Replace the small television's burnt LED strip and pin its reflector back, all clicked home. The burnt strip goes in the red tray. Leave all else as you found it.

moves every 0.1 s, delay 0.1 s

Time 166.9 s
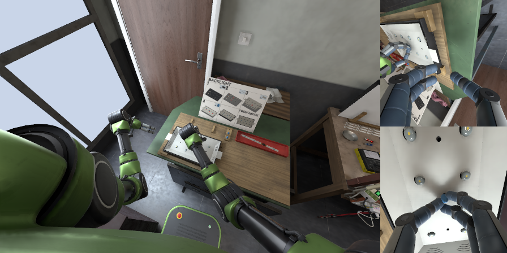C555 R507706357499600497462496408000t500492644i512512647m488501643e540646266 L443689374569572509436554555022t500520645i512481647m488481647e446655280

R501499500498500501500
R501499500
hold
hold
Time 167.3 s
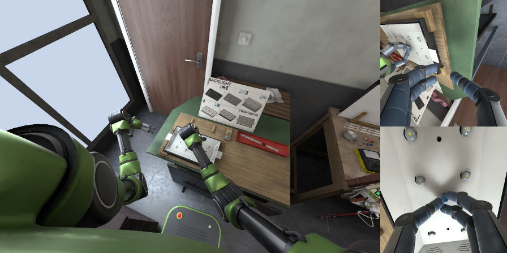C555 R507705357498600494462494408000t500491644i512512647m488500643e540646266 L443689374569572509436554555022t500520645i512481647m488481647e446655280

hold
hold
R501501497499500500500
R502502498
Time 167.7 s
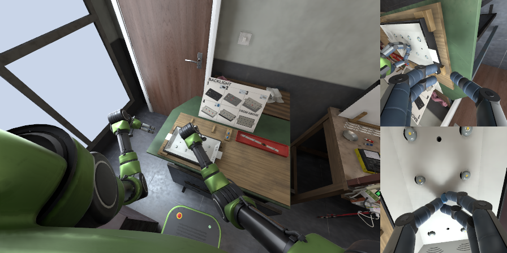C555 R507705357498600494462494408000t500491645i512512647m488500643e540646266 L443689374569572509436554555022t500520645i512481647m488481647e446655280

R502503498
hold
R501503498
hold
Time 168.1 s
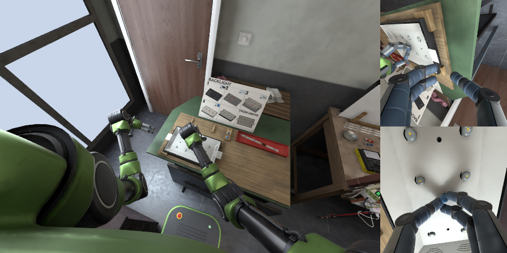C555 R507705357498600493462493408000t500491644i512512646m488500643e540646267 L443689374569572509436554555022t500520645i512481647m488481647e446655280

R501502497
R501501497
R501501498
R501500499
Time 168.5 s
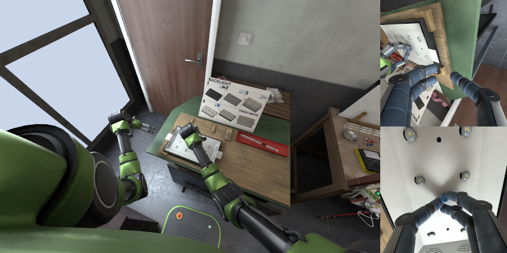C555 R507705357498600493462493408000t500491645i512512646m488500643e540646266 L443689374569572509436554555022t500520645i512481647m488481647e446655280

hold
R502500499
R502499498
R503500498i500481492
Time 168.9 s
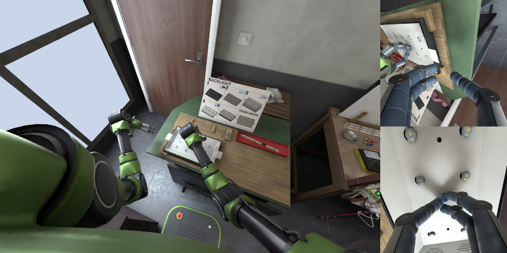C555 R508705357498600493462493408000t500491645i512512647m488500643e540646267 L443689374569572509436554555022t500520645i512481647m488481647e446655280

R502501498
R501502499
R500503499
hold
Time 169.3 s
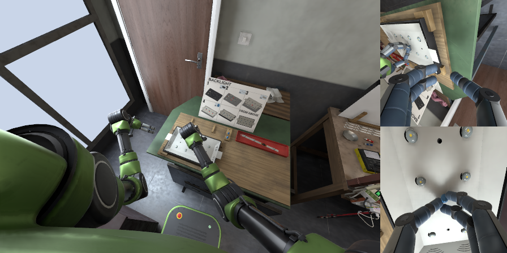C555 R508705357498600493462493408000t500491645i512512647m488500643e540646267 L443689374569572509436554555022t500520645i512481647m488481647e446655280

R501503498
R501502498
R500501497
hold
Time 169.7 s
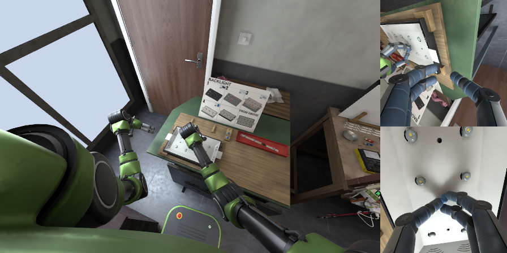C555 R508705357498600493462493408000t500491645i512512647m488500643e540646267 L443689374569572509436554555022t500520645i512481647m488481647e446655280

R500500497
R500499497
R499500497
R499499498
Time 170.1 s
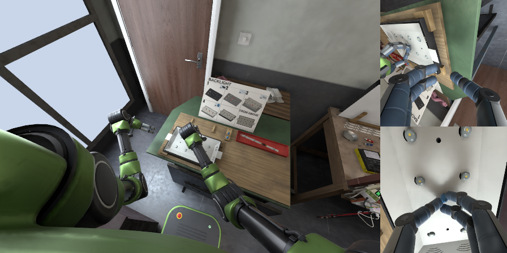C555 R507705357498600493462493408000t500490645i512511647m488500643e540646266 L443689374569572509436554555022t500520645i512481647m488481647e446655280

R499499500
R500500501
R500502501
hold
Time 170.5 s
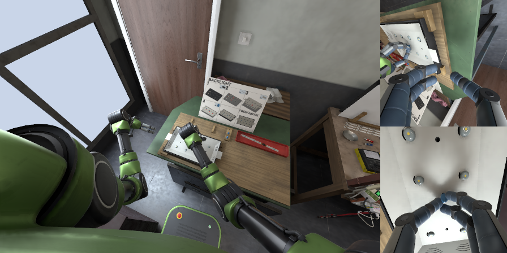C555 R507705357498600493462493408000t500490645i512511647m488500643e539646267 L443689374569572509436554555022t500520645i512481647m488481647e446655280

R500502500
R501502500
R501502499
R501502499
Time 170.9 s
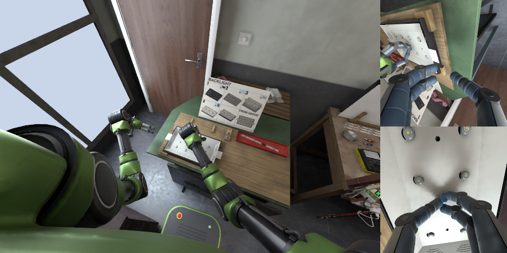C555 R507706357498600493462493408000t500490645i512511647m488500643e539646267 L443689374569572509436554555022t500520645i512481647m488481647e446655280

R501503499
hold
R501503499
R501503499
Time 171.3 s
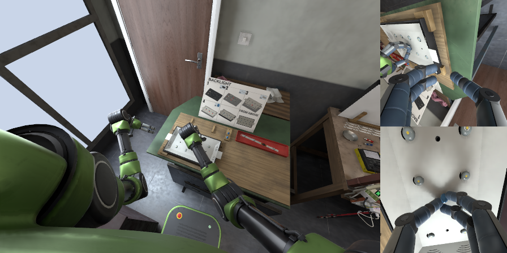C555 R507706357498600493462493408000t500490645i512511646m488500643e539646267 L443689374569572509436554555022t500520645i512481647m488481647e446655280

R501504499
R501504498
R501504498500500500500
hold
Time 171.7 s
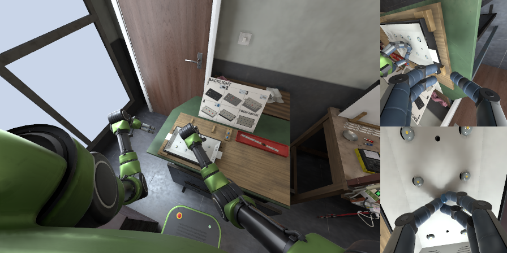C555 R507707357498600493462493408000t500490645i512511647m488500643e540646267 L443689374569572509436554555022t500520645i512481647m488481647e446655280

R501504499499500500500
hold
R501505498
R501499499500500500500
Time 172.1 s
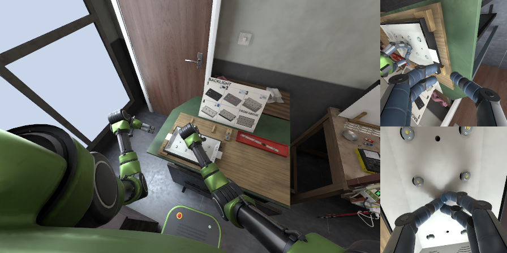C555 R507707357498600492462492408000t500491645i512511647m488500643e539645267 L443689374569572509436554555022t500520645i512481647m488481647e446655280

hold
hold
hold
hold
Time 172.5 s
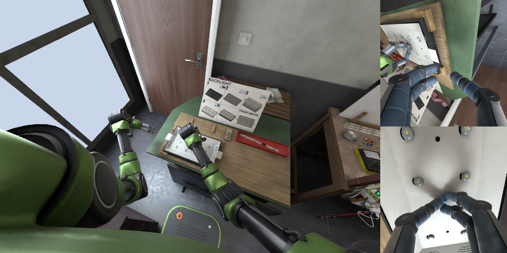C555 R507707357498600492462492408000t500490645i512511647m488500643e539646267 L443689374569572509436554555022t500520645i512481647m488481647e446655280

Rt500507497i500486494
R500499499t500503499i500495498m500499500
Rt500499500i500501500m500501500
Rt500498500i500502500m500503500
Rt500497500i500503500m500504500
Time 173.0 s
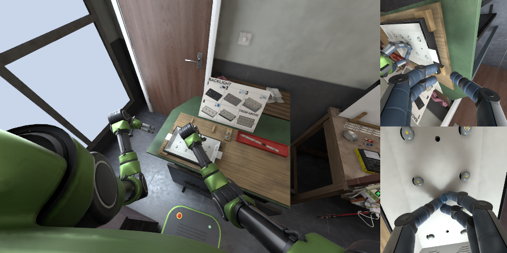C555 R507706357498600492462492408001t500489645i512514647m488501643e539646267 L443689374569572509436554555022t500520645i512481647m488481647e446655280

R501497499t500496500i500504500m500505501
R501489499t500491500i500507499m500513502
R503479500t500493500i500505499m500513502
R512476503501500500500i500502500m500511502
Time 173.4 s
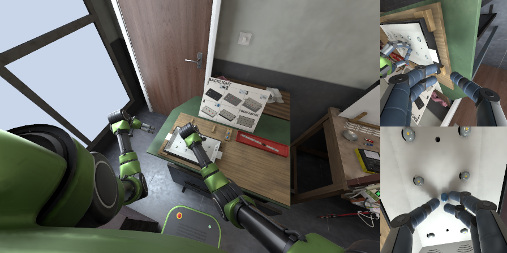C555 R507704357498600492462492408017t500481645i512519646m488512645e540646266 L443689374569572509436554555022t500520645i512481647m488481647e446655280

R524478508m500507501
R541486515501500500500m500504501
R555492521502500500500
R565497525502500499500
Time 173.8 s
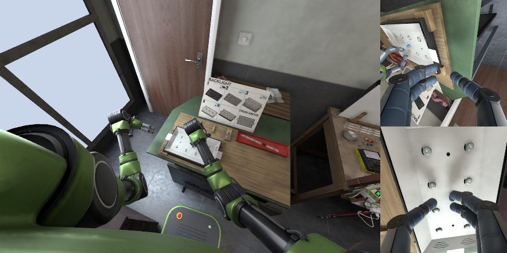C555 R520699362498600494462494408022t500480645i512519647m488518646e543646267 L443689374569572509436554555022t500520645i512481647m488481647e446655280

R569499526503500499500
R570500526503500499500
R570500526503500499500
R570499526503500499500
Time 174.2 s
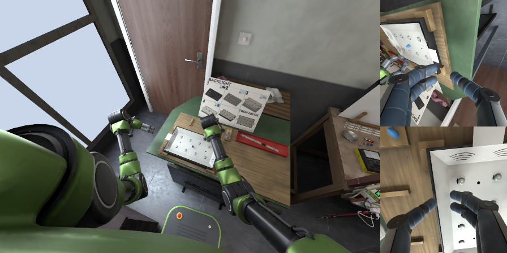C555 R539699369499600496462496408022t500480645i512519647m488519646e550646270 L442689374569572509436554555022t500520645i512481647m488481647e446655280

R570499526503500499500
R568499526503500499500
R564501524503500499500
R552504519
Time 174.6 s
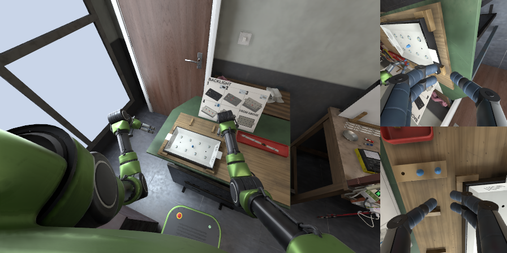C555 R563699379500600499462499408022t500480645i512519647m488519646e558643276 L442689374569572509436554555022t500520645i512481647m488481647e446655280

R536509512
R521508506
R509505502501500500500
hold
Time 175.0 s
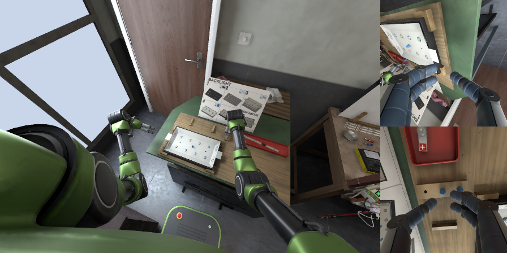C555 R569701381500600500462500408022t500480645i512519647m488519646e561641279 L442689374569572509436554555022t500520645i512481647m488481647e445655279

R501500499
hold
hold
R501506499
R501513499
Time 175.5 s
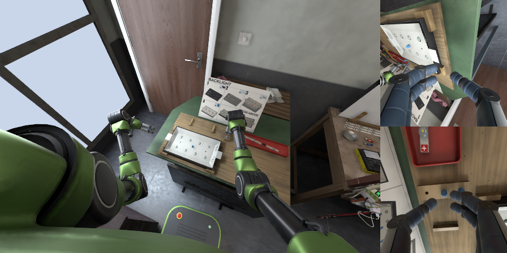C555 R570702382500600500462500408022t500480645i512519647m488519646e561641279 L442689374569572509436554555022t500520645i512481647m488481647e446655280

R500515499
R500513499t500503500i500496500m500497500
R500509499t500504500i500495500m500496500
Ri500495500
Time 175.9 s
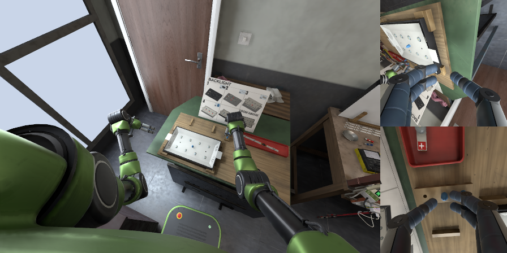C555 R570706382500600500462500408018t500482645i512517647m488517646e561640279 L442689374569572509436554555022t500520645i512481647m488481647e446655280

Rt500504501i500495500m500496501
R501500499t500504501i500495500m500496501
Rt500505500i500495500m500495500
Rt500506500i500495500m500494500
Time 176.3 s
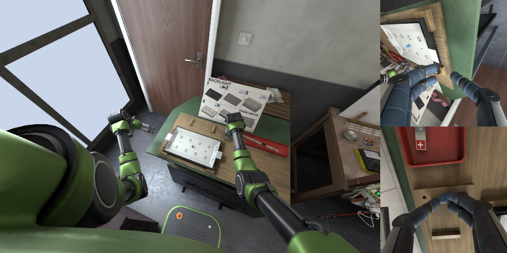C555 R570707382500600500462500408009t500486646i512512647m488512647e561640279 L442689374569572509436554555022t500520645i512481647m488481647e446655280

Rt500501500i500500499m500494500
Ri500500499m500494499
Rt500505498i500495498m500498499
Rt500510496i500490497m500495497
